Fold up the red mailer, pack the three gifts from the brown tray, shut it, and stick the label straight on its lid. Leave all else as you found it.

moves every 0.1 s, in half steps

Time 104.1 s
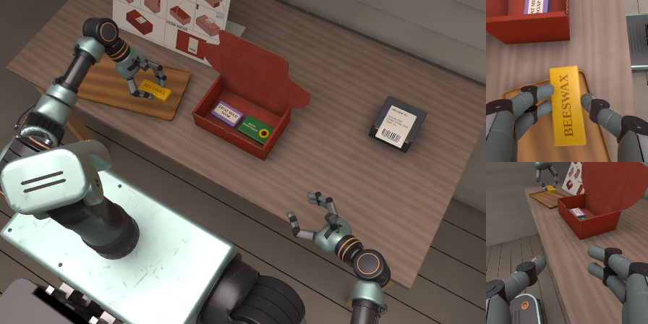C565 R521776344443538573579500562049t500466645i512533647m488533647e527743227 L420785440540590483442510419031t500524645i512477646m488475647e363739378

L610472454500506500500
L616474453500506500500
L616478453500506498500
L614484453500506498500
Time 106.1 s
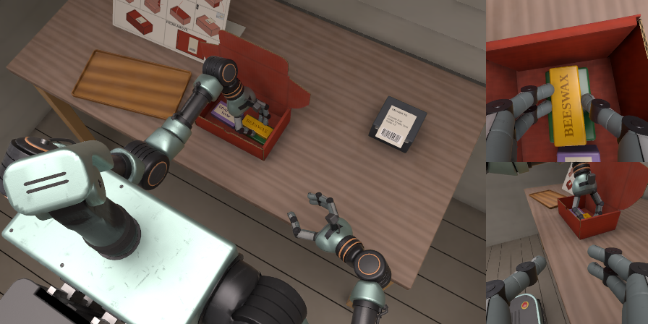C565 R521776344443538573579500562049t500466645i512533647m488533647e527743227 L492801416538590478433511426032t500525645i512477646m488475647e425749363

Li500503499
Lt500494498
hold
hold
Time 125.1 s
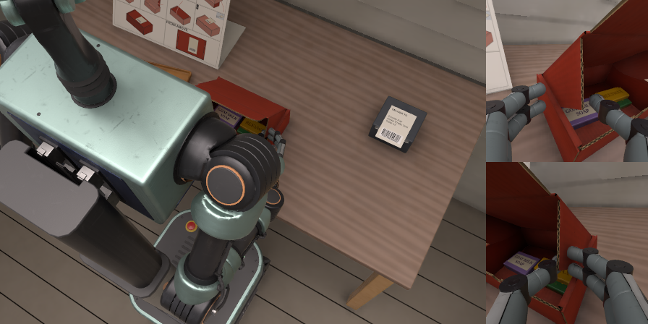C565 R500783399503529596599509494000t500490646i512508646m488508646e462728284 L450784430584530545549490413052t500536645i512466647m488466647e365729344

L494496497
L487492492
L472486486
L460480482502502500500
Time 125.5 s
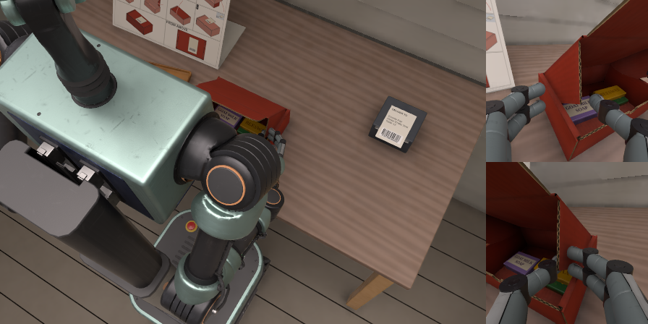C565 R500783399503529596599509494000t500490646i512508646m488508646e462728284 L446782428584530544549491413053t500536645i512466647m488466647e361727343

L449470488512512500500
L445458504529524498500
L449444517541534496500
L461432520547538495500
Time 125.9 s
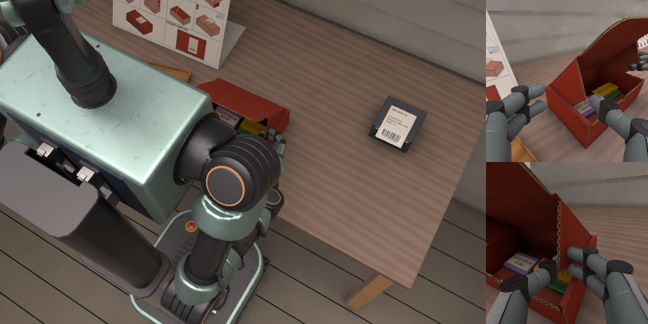C565 R500783399503529596599509494000t500491646i512508646m488508646e462728284 L435772428592520533532509406053t500536645i512466647m488466647e343721352

L487420520547540495500
Rm500492497 L515406519547540495500
L536396518549540495500
L542392516549540495500
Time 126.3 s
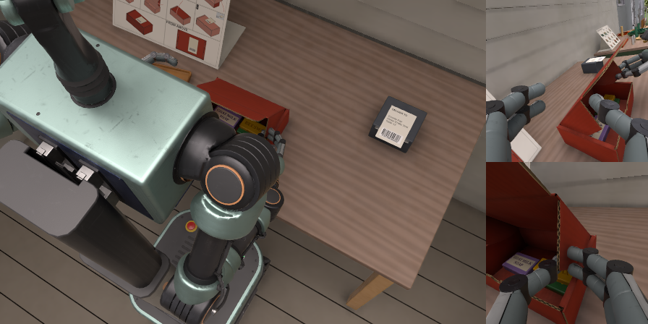C565 R500783399503529596599509494000t500491646i512508646m488508647e462728284 L437755431599510513509537408053t500536645i512466647m488466647e331717370

L549404507545538495500
L561422495539534496500
L577450475531526497500
L585478458522518499500
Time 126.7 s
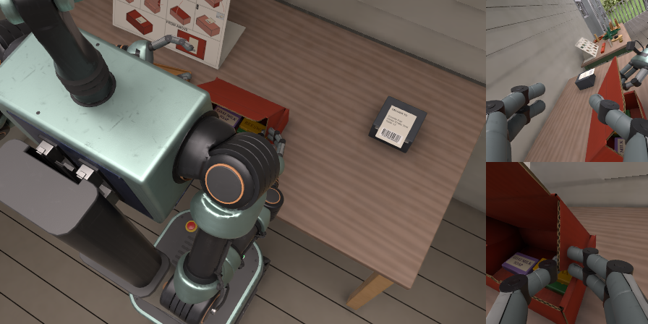C565 R500784399503530595599509494000t500491646i512508646m488508647e462728284 L451739429599506490489563423053t500536645i512466647m488466647e336723379

L589496449516512498500
L587500448512510500500
L571506458510510500500
L549512471508508501500
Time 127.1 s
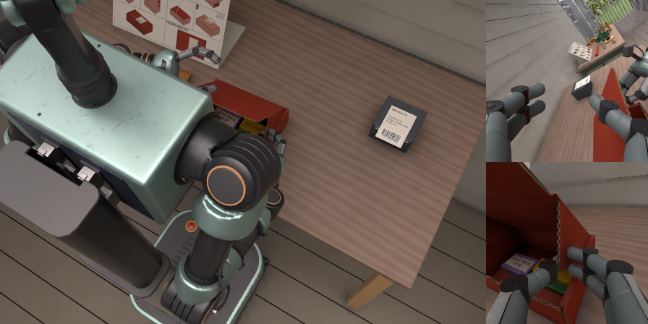C565 R500784399503530596599509494000t500491646i512508646m488508647e462728284 L468739419599506484484570430053t500536645i512466647m488466647e363736364

L527520484
L509522493
L500516498
L498508500
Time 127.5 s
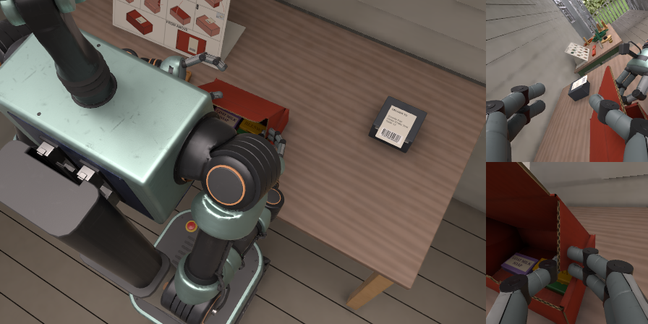C565 R500784399503530595599509494000t500491646i512508646m488508647e462728284 L470743417598507483483570431052t500536645i512466647m488466647e370737360

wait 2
Rt500510495
Rt500505498i500496499m500496499
Rt500499500i500501500m500501500 Lt500499501
Rt500498500i500502500m500502500
Rt500497500i500503500m500503500
Rt500497500i500504500m500504500
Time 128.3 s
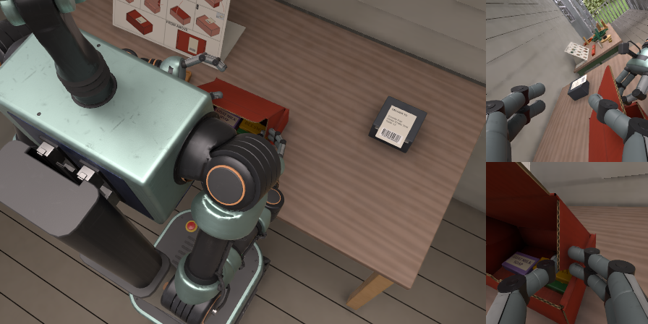C565 R500784399502530595599509495004t500488646i512510646m488510647e462728284 L470743417598508483483570431052t500535646i512466647m488466647e370737360

Rt500492499i500509500m500508500
Rt500485499i500517500m500516500
Rt500478499i500523500m500522499 Lt500501499
Rt500477500i500524501m500524500
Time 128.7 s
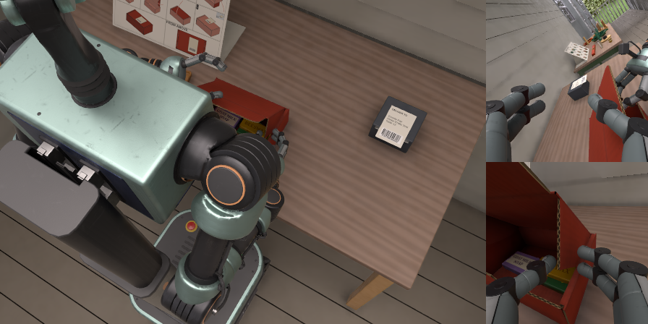C565 R500784399502530595599509495032t500475646i512524646m488523647e462728284 L470743417598508483483570431051t500534646i512466647m488466647e370737361

Ri500516500
hold
hold
Lt500501500
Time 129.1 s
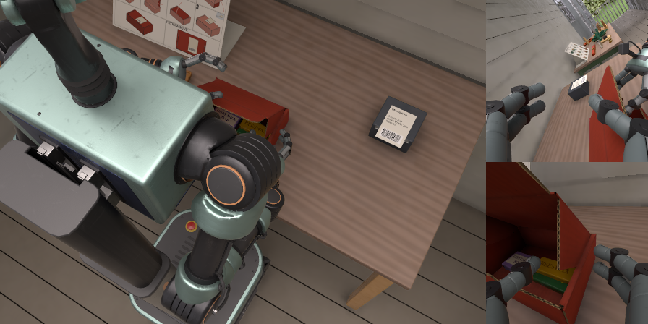C565 R500784399502530595599509495064t500459646i512540647m488540647e462728285 L470743417598507483483570431052t500535645i512466647m488466647e370737360

hold
R501496494
R500492484
R503486468500498502500
R507480455498496502500
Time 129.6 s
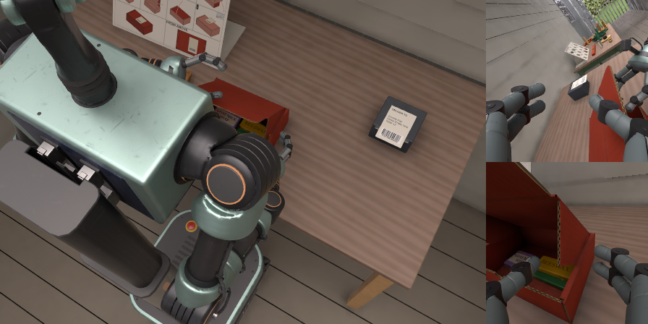C565 R500783396502530595599510495064t500459646i512540646m488540647e463726281 L470743418598507483483570431052t500535645i512466647m488466647e370737360

R525480455493488509500
R547484467485480518500
R564488481478472523500
R574490493473464528500
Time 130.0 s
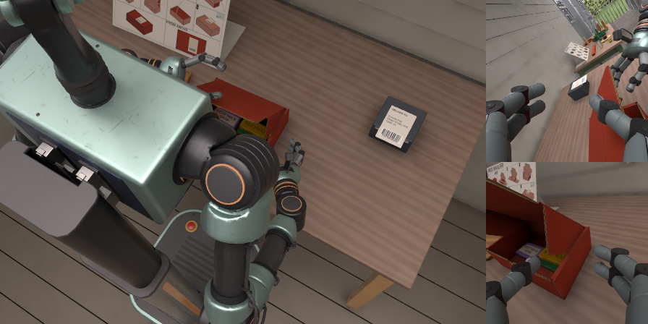C565 R507780388486538591598520507064t500459646i512540646m488540647e484724271 L469743417598507483483570431052t500535645i512466647m488466647e370737360

R580492508469460532500
R569494539469462532500
R550498570471464528500
R535500590474466526500 L498500502500500498500t500500501
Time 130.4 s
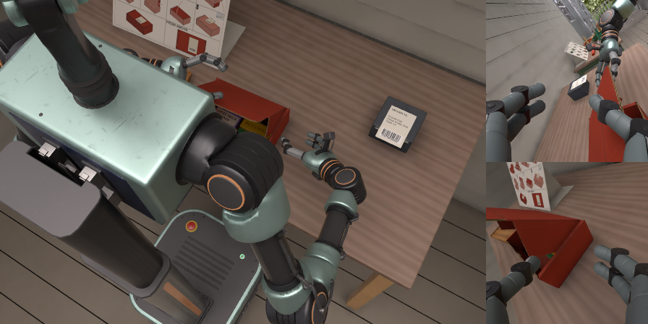C565 R521779395453548574586544526064t500459646i512540646m488540647e512729284 L470743417598508483483570431052t500535645i512466647m488466647e370737361

R528500595474468526500
R525500591476470523500 L498500502
R522500582479472521500
R517500575479474519500
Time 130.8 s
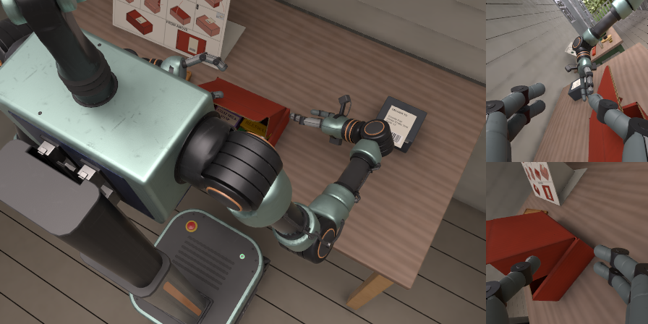C565 R526780413430548553570563534064t500459646i512540646m488540647e520736320 L470743418598507483483570431052t500535646i512466647m488466647e370737360

R499500573481476517500
R481502570484480514500
R458504562488484512500 Lt500501499
R431504552491488509500
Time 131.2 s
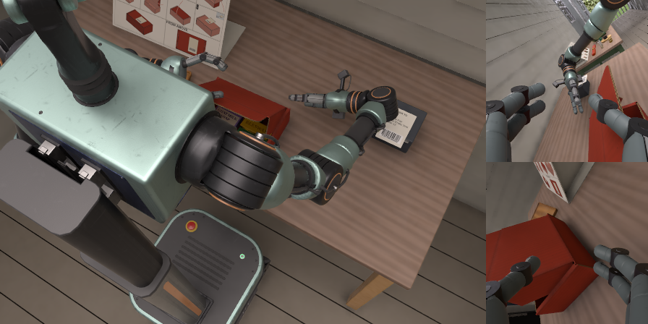C565 R523780427418544536556575535064t500459646i512540646m488540647e523729347 L470743418598507483483570431052t500535646i512466647m488466647e370737360

R410506547493492505500
R400508544496496501500
R399506541498496502500
R399508541497496504500
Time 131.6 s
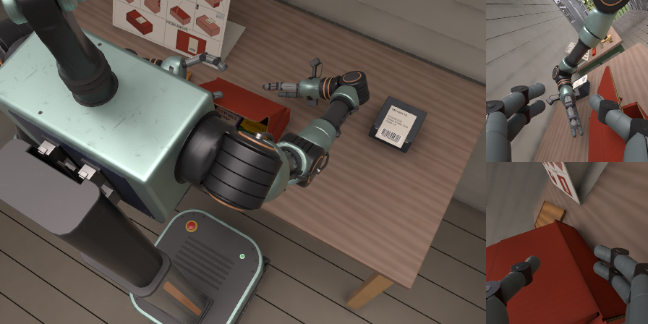C565 R504782437415543531552578535064t500459646i512540646m488540647e514729356 L470743418598507483483570431052t500535645i512466647m488466647e370737360

R403508542495496503500
R413506539495496503500
R427504529497496504500
R450506511
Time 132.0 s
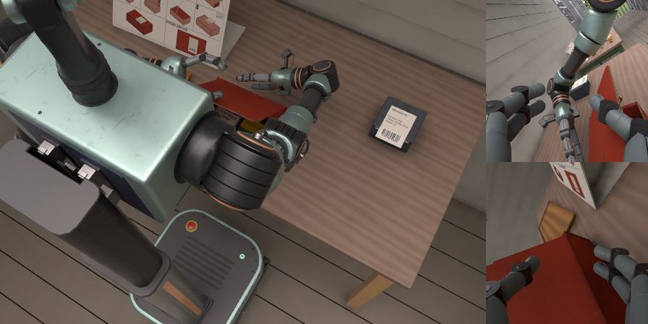C565 R488783444413541527549580535064t500459646i512540646m488540647e505727364 L470743418598507483483570431052t500536645i512466647m488466647e370737360

R468506495
R482506485500500500500
R490504484 Lt500500501
R496502489
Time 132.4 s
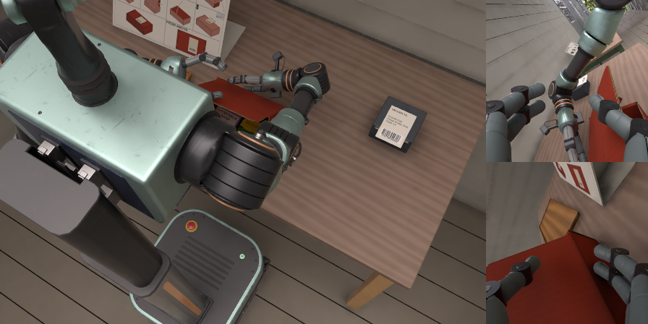C565 R481785444413541526548581535064t500459646i512540646m488540647e502729362 L470743418598507483483570431052t500535645i512466647m488466647e370737360

hold
hold
L499500494508500499500
L498500490517500496500
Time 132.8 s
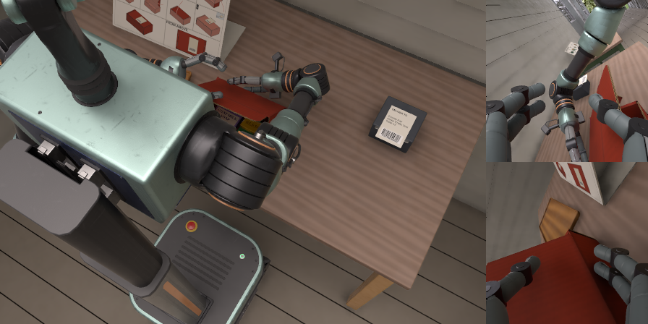C565 R481785443413541526548580535064t500459646i512540646m488541647e502729362 L470743417598507483483572433052t500535646i512466647m488466647e370736360

L494502483527498496500
L493504477535498495500t500500499
Rm500499499 L494506475539498494500
L493508477541498494500
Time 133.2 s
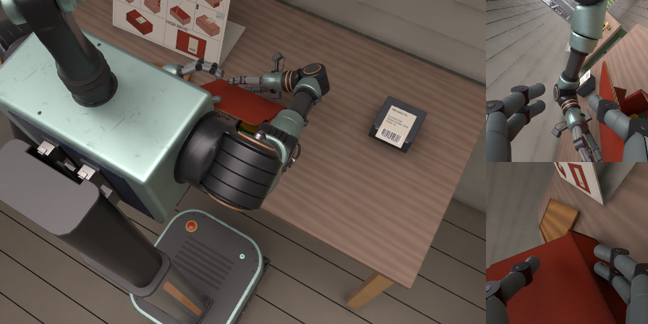C565 R481785443413541526548580535065t500459646i512540646m488541646e502729362 L468744413599507486487586452051t500534645i512466647m488466647e369734354

L495512479539500494500
L495516479541502494500t500502500
Rm500498500 L495518479541502494500
L495520481541502494500t500503501
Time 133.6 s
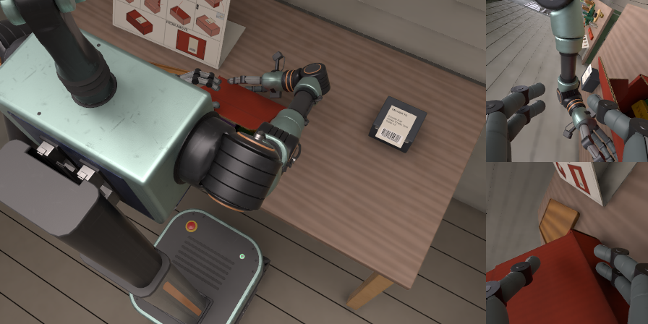C565 R481785443413541527548580536066t500459646i512540646m488543646e502729362 L467746409599508488489596473050t500533645i512466647m488466647e369732349

Rm500496501 L496524483541504494500t500504501
Rm500495501 L498528486542504492500
Rm500493501 L498534488544504492500t500505501
Rm500491501 L500538490544504492500t500506501
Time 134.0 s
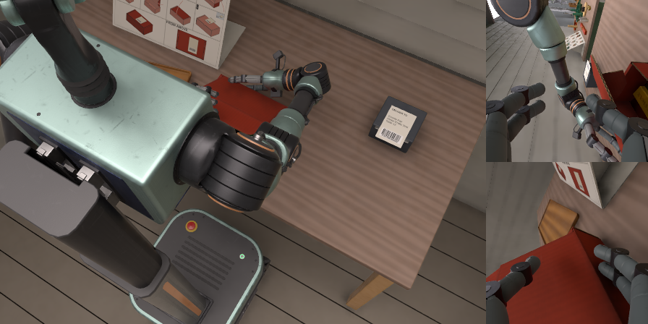C565 R482784444413541527549579537067t500459646i512540646m488547646e502729362 L465752404599509488492600504048t500531645i512466647m488466647e368730345

Rm500489500 L503538494540504492500
Rm500487500 L505538497535502493500t500508500
Rm500487500 L503540496531502493500t500507500
L499540494527504494500t500506500
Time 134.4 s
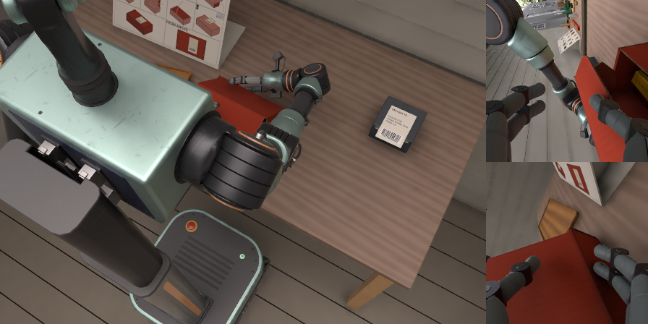C565 R482785443413541527549580536064t500459646i512540646m488540647e502729362 L465759403599508488495597523053t500536646i512466647m488466647e369730345

L499540494525504496500t500504500
L499538494523502497500
L500540498515502496500t500502500
L501540504
